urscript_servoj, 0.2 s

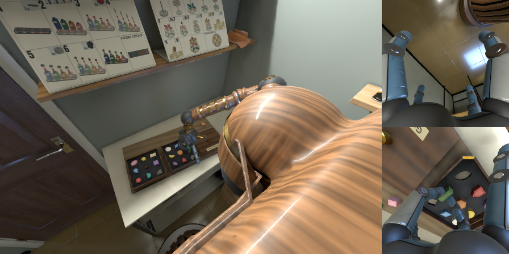R joints 81 86 -123 119 69 -63 -26, 475 -450 54, 0 0 -100, 33 94 0, 14, tips 0 -16 179, 140 0 163, 0 17 179, -142 0 160. L joints 23 76 90 140 -81 -101 -73, 89 612 265, 0 0 -100, 0 -100 0, 195, tips 0 110 179, 110 0 179, 0 -110 179, -110 0 179. Torso joints 460. Base. Head -47 47. Camera 89 -59 855, 46 -50 -73, -73 -68 0
servoj([1.4079, 1.5082, -2.1540, 2.0756, 1.1974, -1.1028, -0.4532]) # right
rq_move(237) # right
set_thumb([0.000, -0.016, 0.179]) # right
set_index([0.140, 0.000, 0.163]) # right
set_middle([0.000, 0.017, 0.179]) # right
set_ring([-0.142, 0.000, 0.160]) # right
servoj([0.4096, 1.3254, 1.5782, 2.4411, -1.4058, -1.7541, -1.2655]) # left
rq_move(0) # left
set_thumb([0.000, 0.110, 0.179]) # left
set_index([0.110, 0.000, 0.179]) # left
set_middle([0.000, -0.110, 0.179]) # left
set_ring([-0.110, 0.000, 0.179]) # left
set_torso([0.460])
set_base([0.000, 0.000, 0.0000])
set_head([-0.8193, 0.8207])

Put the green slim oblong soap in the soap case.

servoj([1.4075, 1.5079, -2.1537, 2.0770, 1.1965, -1.1036, -0.4508]) # right
rq_move(241) # right
set_thumb([0.000, -0.015, 0.179]) # right
set_index([0.144, 0.000, 0.159]) # right
set_middle([0.000, 0.015, 0.178]) # right
set_base([0.000, 0.000, 0.0001])
set_head([-0.8176, 0.8206])
